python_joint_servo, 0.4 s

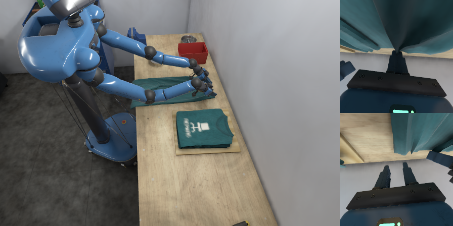R joints -3 46 63 10 -63 -13, 835 -148 956, 71 18 -68, -25 97 0, 36. L joints -14 62 23 12 -39 -16, 859 -12 913, 67 -30 -68, 41 91 0, 3. Torso joints 605. Base. Camera 353 -1018 1991, 11 57 -81, 99 -15 3
right.servo_j([-0.045, 0.796, 1.101, 0.171, -1.093, -0.225])
right.gripper.move(0.036)
left.servo_j([-0.249, 1.083, 0.398, 0.201, -0.678, -0.278])
left.gripper.move(0.003)
torso.move(0.605)
base.move(0.000, 0.000, 0.000)

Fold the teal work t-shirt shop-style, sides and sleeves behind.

left.servo_j([-0.255, 1.103, 0.354, 0.201, -0.655, -0.277])
left.gripper.move(0.028)
